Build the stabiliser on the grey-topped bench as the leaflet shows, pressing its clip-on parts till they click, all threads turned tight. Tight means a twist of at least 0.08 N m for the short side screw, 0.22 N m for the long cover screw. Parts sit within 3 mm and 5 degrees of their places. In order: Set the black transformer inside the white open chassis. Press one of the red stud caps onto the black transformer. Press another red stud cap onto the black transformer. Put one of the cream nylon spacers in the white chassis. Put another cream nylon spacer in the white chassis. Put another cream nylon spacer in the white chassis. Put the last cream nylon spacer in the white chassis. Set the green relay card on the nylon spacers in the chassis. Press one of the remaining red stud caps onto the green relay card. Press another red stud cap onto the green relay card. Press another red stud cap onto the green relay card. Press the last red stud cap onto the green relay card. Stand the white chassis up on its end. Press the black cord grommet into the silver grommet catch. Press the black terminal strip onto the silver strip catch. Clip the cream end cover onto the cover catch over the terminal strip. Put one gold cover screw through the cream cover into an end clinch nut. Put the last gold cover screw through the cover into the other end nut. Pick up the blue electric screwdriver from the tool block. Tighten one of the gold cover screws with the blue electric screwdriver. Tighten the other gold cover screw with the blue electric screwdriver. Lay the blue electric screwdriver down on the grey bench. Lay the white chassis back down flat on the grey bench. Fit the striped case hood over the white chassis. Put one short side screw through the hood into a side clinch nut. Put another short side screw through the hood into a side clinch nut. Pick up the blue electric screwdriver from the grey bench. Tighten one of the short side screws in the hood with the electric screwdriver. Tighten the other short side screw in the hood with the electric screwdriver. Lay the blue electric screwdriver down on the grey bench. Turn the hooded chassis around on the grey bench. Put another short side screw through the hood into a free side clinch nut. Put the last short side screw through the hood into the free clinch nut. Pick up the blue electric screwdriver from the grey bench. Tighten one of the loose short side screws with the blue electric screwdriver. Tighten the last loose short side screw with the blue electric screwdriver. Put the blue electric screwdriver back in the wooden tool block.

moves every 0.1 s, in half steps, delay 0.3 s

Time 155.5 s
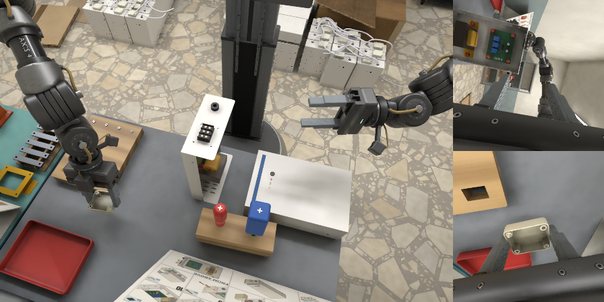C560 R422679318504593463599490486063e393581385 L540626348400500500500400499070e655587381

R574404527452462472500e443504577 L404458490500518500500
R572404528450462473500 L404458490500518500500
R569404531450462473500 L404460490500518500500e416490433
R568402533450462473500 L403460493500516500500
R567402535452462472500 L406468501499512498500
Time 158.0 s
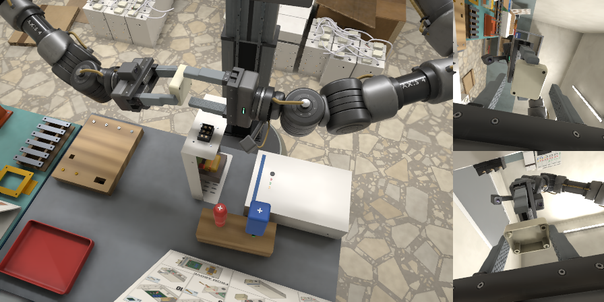C560 R479607348593475472529501596063e373595411 L480607348404501529499400500072e608589344

L502500499
L502500499499500498460
L498500501499500498460
L497500502500500500460
hold
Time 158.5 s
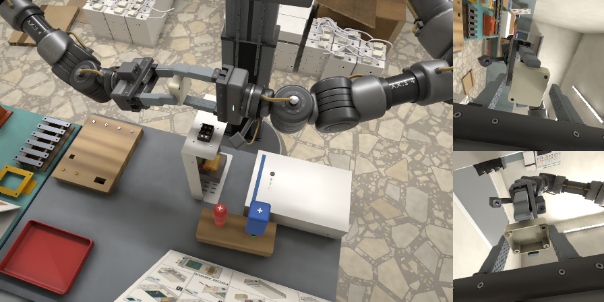C560 R479607348593475472529501596063e373595411 L476607349404501529499400500072e604590343

L500500500500500500460
L502500499498500501490e499492498
L500500500498500501490
L500498500500500500490
hold
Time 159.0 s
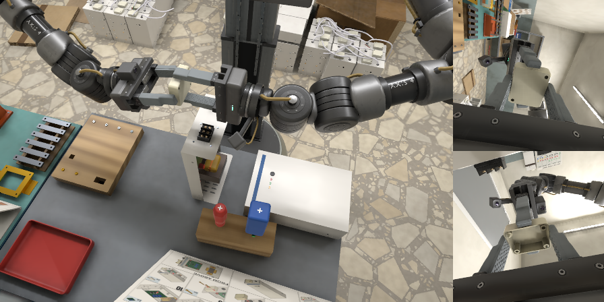C560 R478607348593475472529501596063e373595411 L476607349404501529499400500053e604590343

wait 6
L498498501
hold
hold
R501500502500500500517
hold
hold
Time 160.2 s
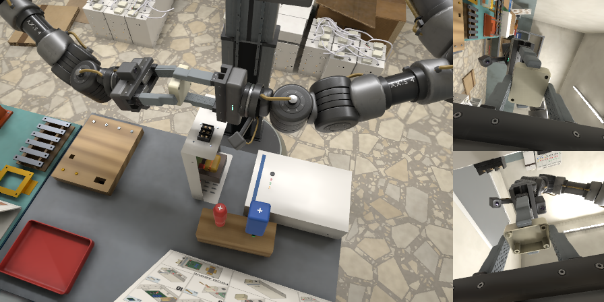C560 R478606348593475472529501596063e373595411 L476607349404501529499400500053e604589342

R500500500
hold
hold
R476506507 L515504494497500492500
R450514515499500503460 L528508488495500482500
R429530517502498513460 L523514487487500463500
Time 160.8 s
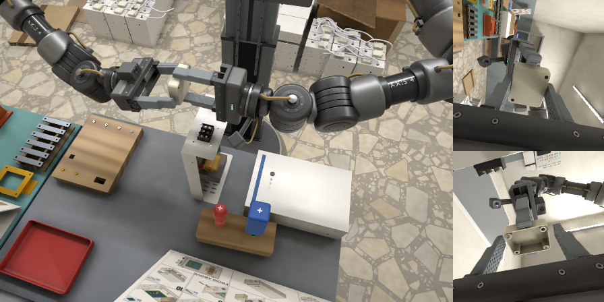C560 R478607349593475472529501596080e373595411 L476606350404501529499400501053e604589342

R420546513502494525460 L512522489482500445500
R416566504504492541460e472438523 L507526488481500436500
R417582496505490554471 L507526486480500434500
R418586490505490562500 L510526483478500432500e423370494
R417586488506490566500 L514524481478500432500e407370502
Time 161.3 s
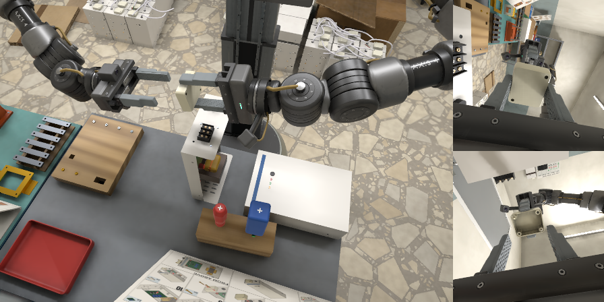C560 R465613351595484473527503596053e367591419 L480609347408527528475404508053e605575341

R417586491506490566500 L516522484478500435500e391382513
R415586492507488563500 L516520484478500435500
R411586490508488565500e515468466 L518518483478500432500
R410584488506490566500e516486467 L518518483480498434500
R410586491506490566500e522490458 L516516484479498437500
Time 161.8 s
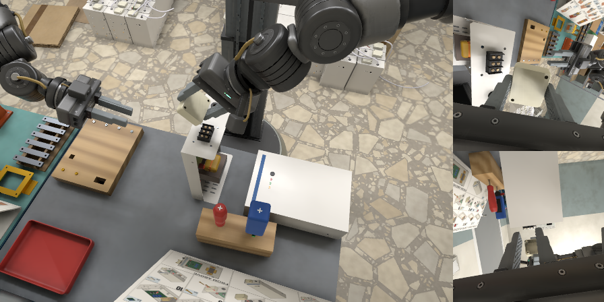C560 R443635349592536482516510598024e365572417 L483616343440578518426437522053e586544340

R407584491506488566500e529490447 L515516487482500442500
R408582492506488566500e538498445 L510526493488500460500
R408580490508490565500e541510443 L505536497495500482500
R410578488508490565500e543520442 L504530499
R414576488507488563500e546532447
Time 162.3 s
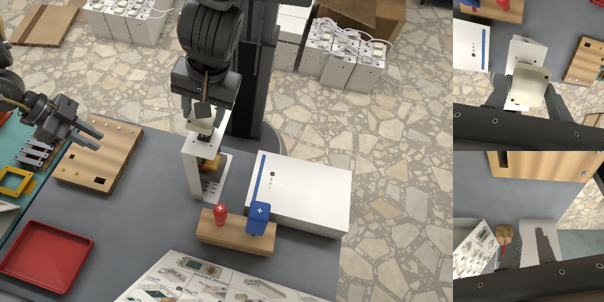C560 R419657346558581492500510599024e371566407 L488620338493600502404493528053e550526351

R433568490503490551500e540534459
R452564494502494535500
R473558499502496521500
R488550501500498510500 L497500502
R499530498
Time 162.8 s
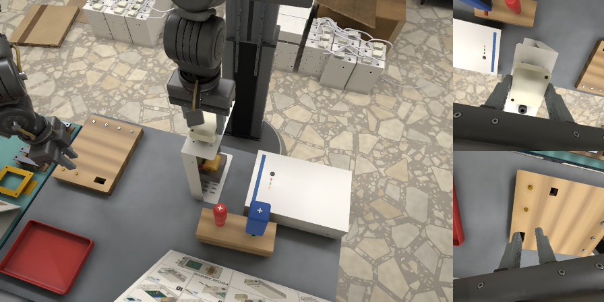C560 R396676343509600500487501599024e381572395 L489626337501600500404501528053e544528352

hold
hold
hold
hold
hold
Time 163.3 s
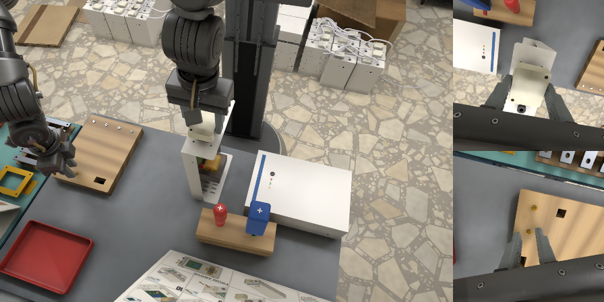C560 R392686343500600500486500599024e386578391 L489626338501600500404501528053e543528352

R500500500 L500516500500502500500
L503530501
L503532501
L500526500
L500520500
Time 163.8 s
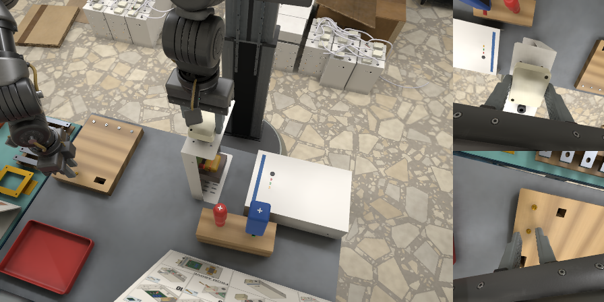C560 R392686343500600500486500599024e386578391 L489627338501600500404501528053e543529352

L501518502
L500518500
L500524500
L502524499
hold
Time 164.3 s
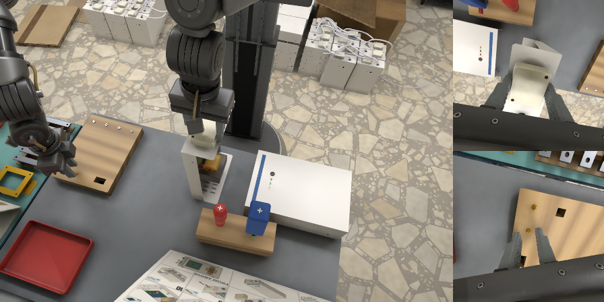C560 R392686343500600500486500599024e385578391 L489632338501600499404501529053e543533350

hold
L502510499
L502498499
L502494499
hold
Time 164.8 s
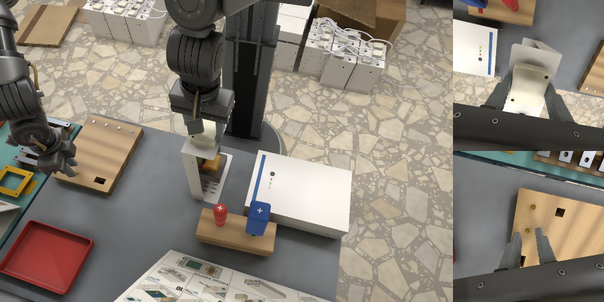C560 R392686343500600500486500599024e386578391 L489632338501600499404501529053e543533350

hold
hold
L500496500500500500515
L500498500
hold
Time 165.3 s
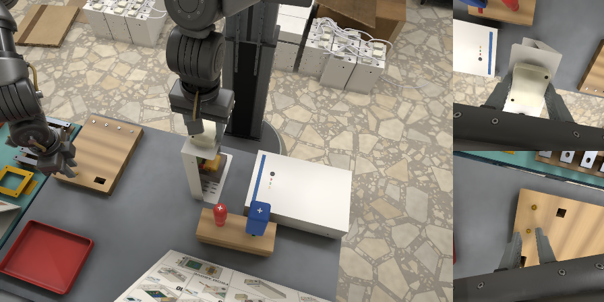C560 R392686343500600500486500599024e385578391 L489632338501600500404501529053e543533350

L501502502
hold
hold
hold
hold
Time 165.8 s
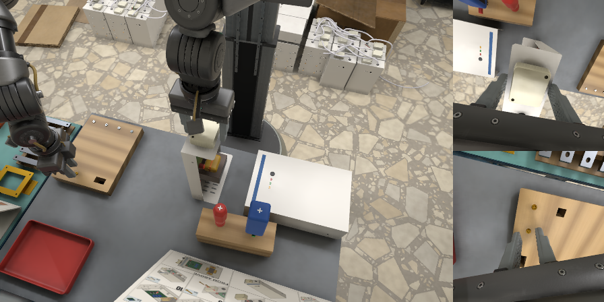C560 R392686343500600500486500599024e385578391 L489632338501600500404501529068e543533350

R503516501
R503532501
R503528501
hold
hold
hold
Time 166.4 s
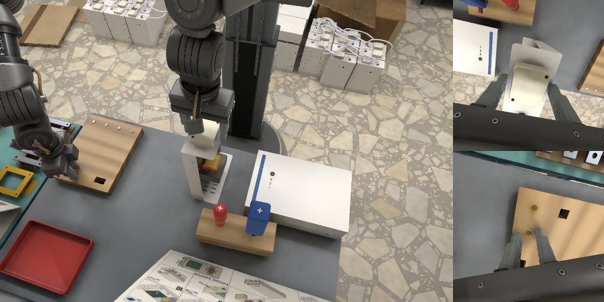C560 R392690343500600500486500599024e387581391 L489632338501600500404501529068e543533350

R500500500500500500476
hold
hold
hold
hold
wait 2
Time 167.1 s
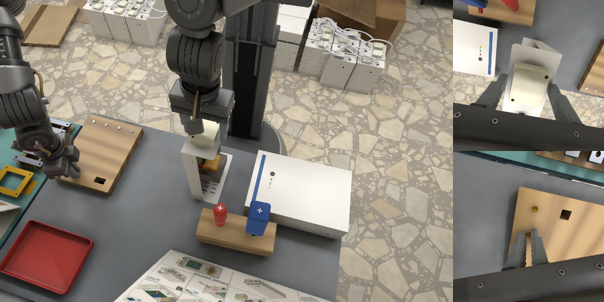C560 R392691343500600500486500599008e387582390 L489632338501600500404501529068e543533350

hold
R500474500 L500474500
R502444499 L503448501499500503460
R506418501 L512440504504500517460
R514408503 L523452506511500534460
R545410499 L537476504518500551472
R577424496e512446489 L546498503521500563500e697558452
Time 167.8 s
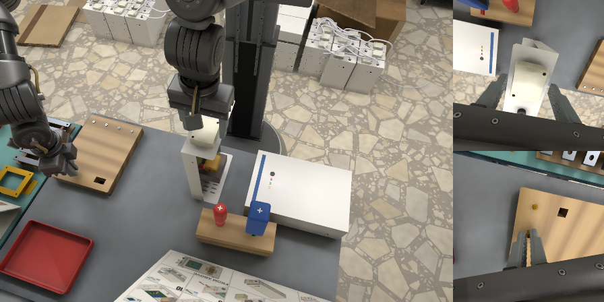C560 R392686342500600500486500599008e385578391 L489627338500600500404500529068e544529351

R595436494 L549508501524500571500e706590465
R599440496 L548506504524500571500
R597442500 L546504507524500571500
R596444503 L544502509523500569500
R597444500 L548500506523500569500
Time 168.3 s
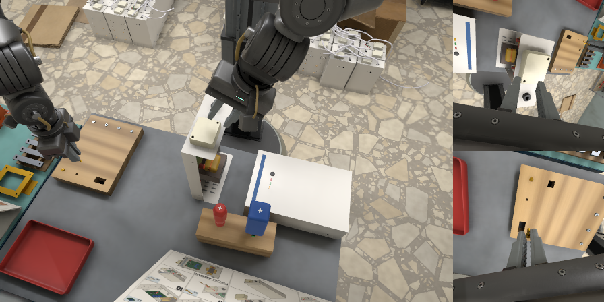C560 R406665342499600499486500599008e385563391 L497622339456589513415454526026e586538342

R598444499 L551500504522500572500e610618549
R600444498 L554504502521500570500e585612551
R600444498 L553510500520500566500
R595446498e565456471 L543528502516500549500
R595444498e576438473 L528542503511500534500
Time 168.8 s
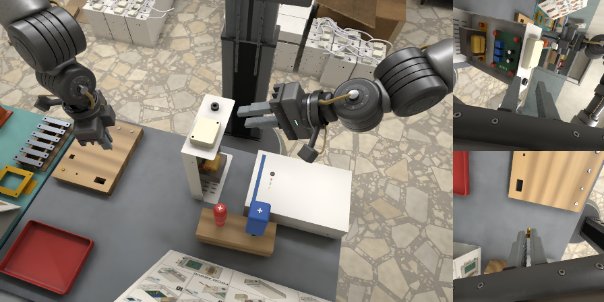C560 R431649343499600500486500599008e395555384 L509622341413542526460409512026e625569349

R595444498e578444476 L514548503506500520500
R597444500e573458480 L506546501504500509500
R598444499e577462482 L500528500
R598442499e587446489 L498512501
R598442499500500500500e590446494
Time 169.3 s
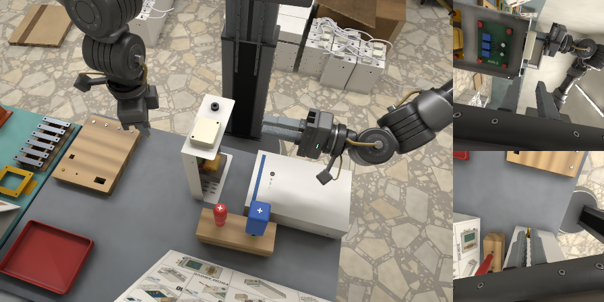C560 R458635342499600500486500599008e413542377 L519629341404502529498400501026e632592357

R598444499e587460497
R595456498e584476496
R585470498
R552504499
R519532499
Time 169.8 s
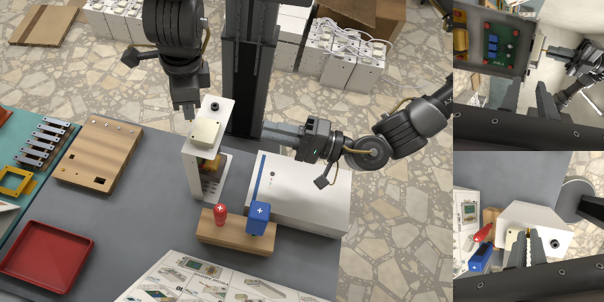C560 R483620342499600500486500599008e435530375 L519633341404500529500400500026e631594357

R500532500
hold
hold
hold
R501500502
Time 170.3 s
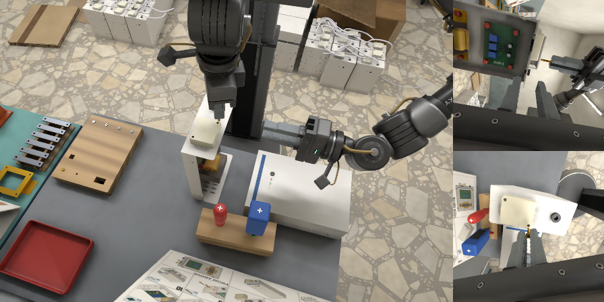C560 R496621342499600500486500599008e446532373 L520633341404500529500400500026e631594357

hold
R497502499498500501500
R497504499498500504500
R498506501
R500508500
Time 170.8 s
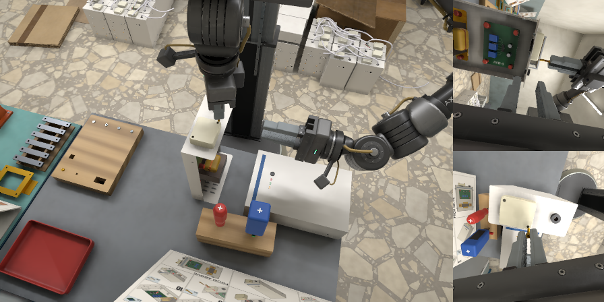C560 R496621342499600500486500599008e445532373 L520633341404500529500400500026e631594357

R500508500
hold
hold
hold
hold
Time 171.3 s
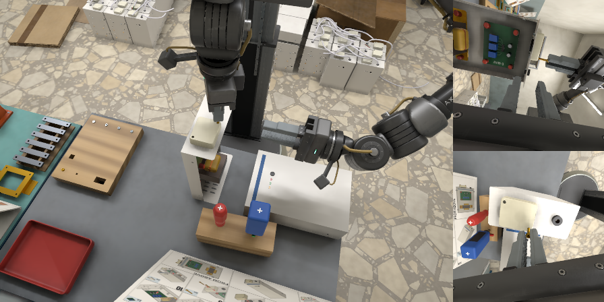C560 R495623342498600499486501599008e446533372 L520633341404500529500400500026e631594357

R501500502
hold
R501500502
hold
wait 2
R500510500
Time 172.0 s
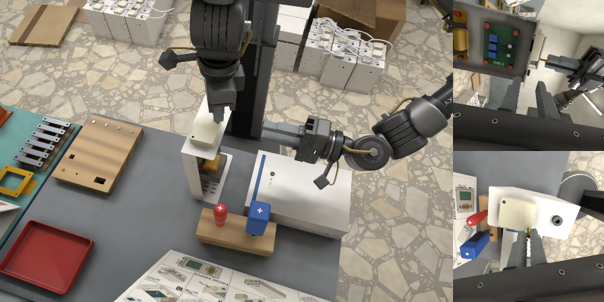C560 R495623342498600499486501599008e446533372 L519633341404500529500400500026e631594357

R500518500
R500522500
R498520501
R498514501
hold
hold
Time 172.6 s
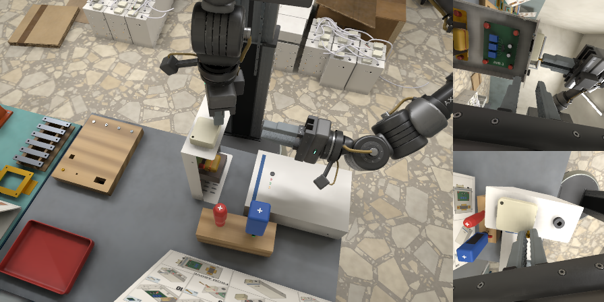C560 R495626342498600499486501599008e446535372 L519633341404500529500400500026e631594357

hold
hold
R501502502500500500512
R501500502
hold
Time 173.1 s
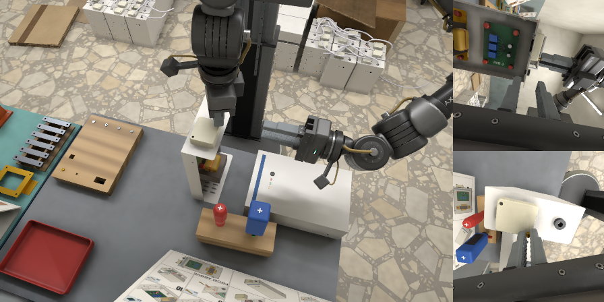C560 R495627342498600499486501599008e446536371 L519633341404500529500400500026e631594357

hold
hold
hold
hold
hold
hold
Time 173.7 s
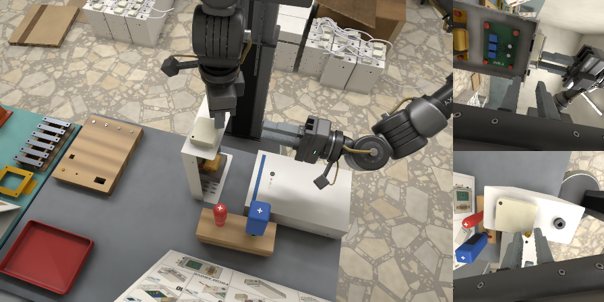C560 R496627343498600499486501599020e446536371 L519633341404500529500400500026e631594357

R497500499
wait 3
R500470500
R494448502500500500504
R463466503
R427504506e436494509
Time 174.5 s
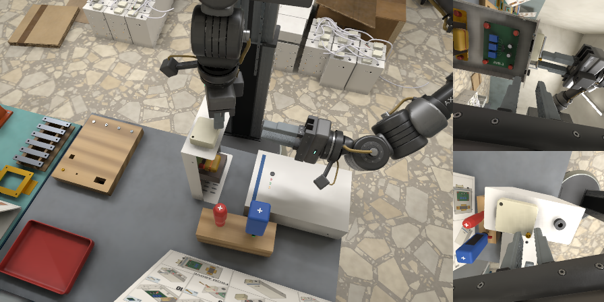C560 R495627342498600499486501599020e446536371 L519633341404500529500400500026e631594357

R404534505e421510508
R399546503
R399550503
R402550506
R402550506
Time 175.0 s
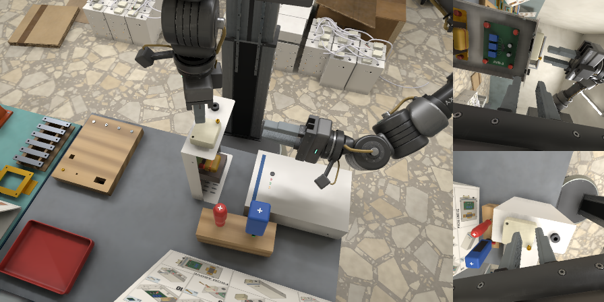C560 R483623343498600498486501599024e435532374 L520633341404500529500400500026e631594357

R402550506502500499500
R401548504e429526524
R401550504e435528525
R401550504e439526527
R402550506
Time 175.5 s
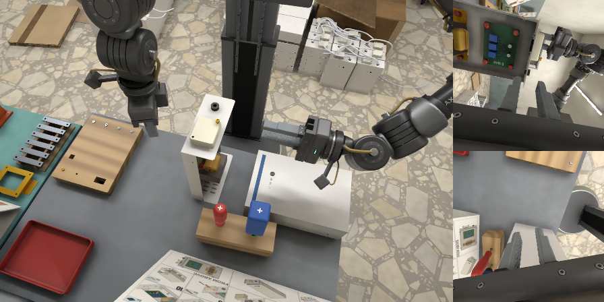C560 R457637343498600499486501599024e413541377 L520633341404500529500400500026e631594357

R404546505
R402548506
R402550506e443548534
R400550505500500500500e448552533
R401550504
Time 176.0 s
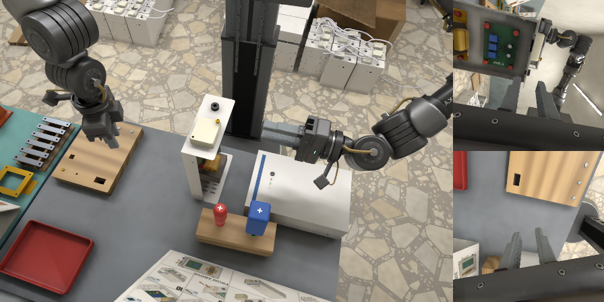C560 R431650344499600500486500599024e397549384 L520633341404500529500400500026e631594357

R403548503499500498500e459548535
R404548505
R404550505500500500500
R412550502
R426556504e490548509
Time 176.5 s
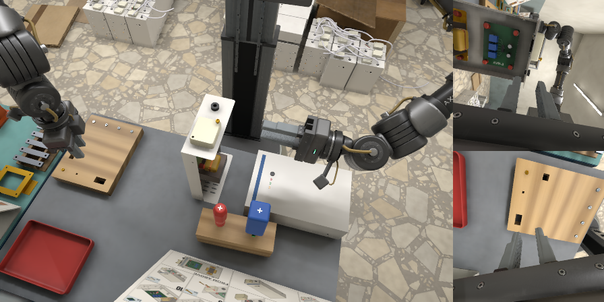C560 R405663345499600500485500599024e384561393 L519633341404500529500400500026e631594357

R448556501500500500500e498550504
R468556502e504546502
R487552502e508538497
R494544499
R499526498
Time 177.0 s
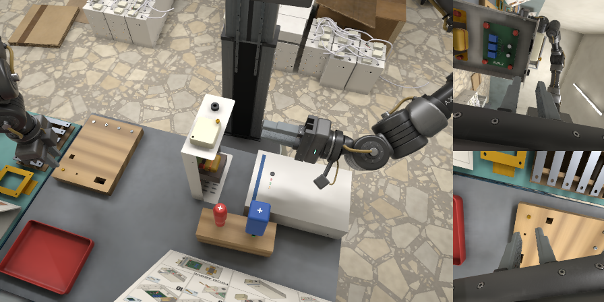C560 R384677345500600500485500599024e380573396 L519633341404500529500400500026e631594357

hold
hold
hold
R502514503
R502526503
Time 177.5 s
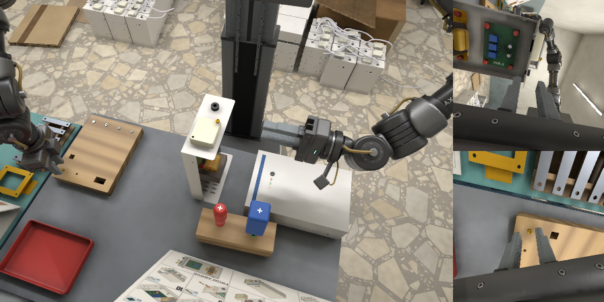C560 R381687345500600500485500599024e382580395 L519633341404500529500400500026e631594357

R502524503
hold
hold
R501500502499500498476
hold
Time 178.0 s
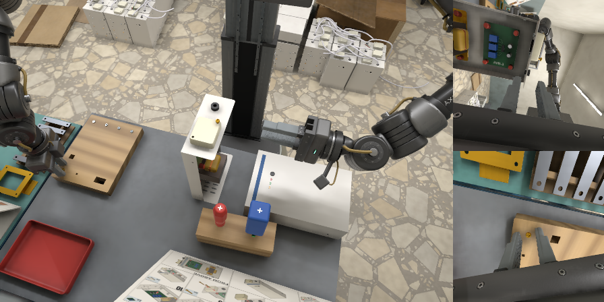C560 R382691346500600500485500599024e383583395 L519633341404500529500400500026e631594357

R500500500500500500500
hold
hold
hold
R500474500
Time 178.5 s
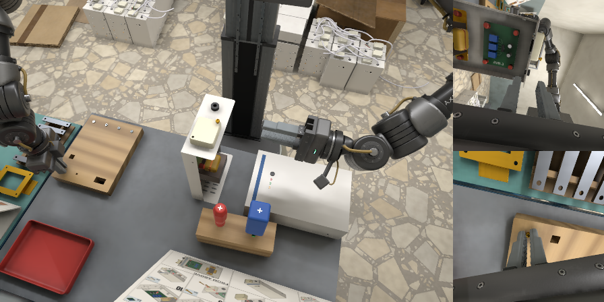C560 R382691346500600500485500599007e382583395 L519633341404500529500400500026e631594357

R501446502
R509422499
R525416498
R553422493
R580434489e510456486
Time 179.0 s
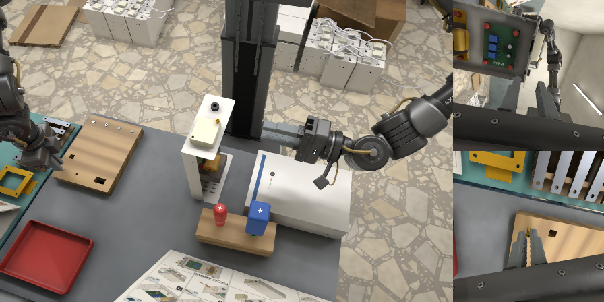C560 R382683346500600500486500599007e381579396 L519633341404500529500400500026e631594357

R592440486e520456477
R595440487
R595440487
R594442489
R593440488
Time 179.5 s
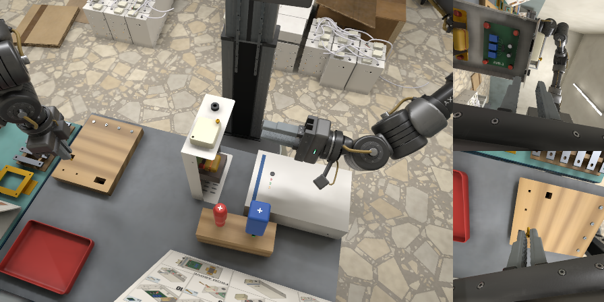C560 R399665344500600499486500599007e381566395 L519633341404500529500400500026e631594357

R593440488
R595440487e549462465
R595442487e559444465
R593440488e564444466
R593442488e560456471
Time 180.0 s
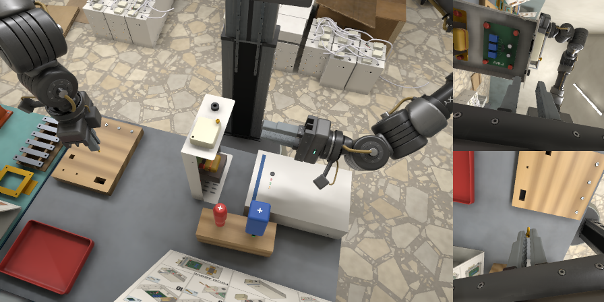C560 R424649341500600500486500599007e390558388 L519633341404500529500400500026e631594357

R595440487e569450473
R592440486e576442477
R591440489e576448480
R593440488
R593442488e580456487
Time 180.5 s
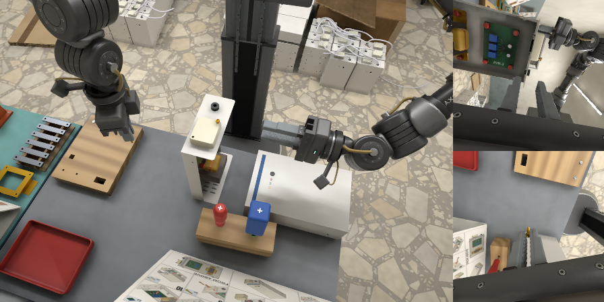C560 R449633338500600500486500599007e407544379 L519633341404500529500400500026e631594357

R593444488e588450494
R590452487e586460495
R580468489
R549504494
R518532498
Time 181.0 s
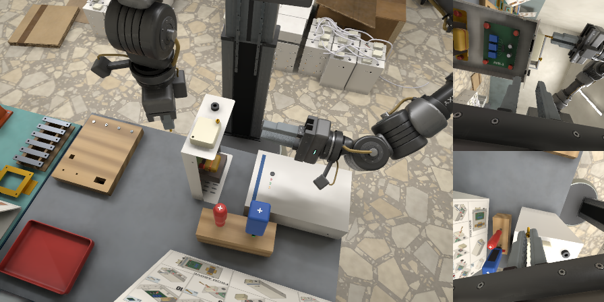C560 R474618335500600500485500599007e428531376 L519633341404500529500400500026e631594357

R499532498
hold
hold
R502498503
hold
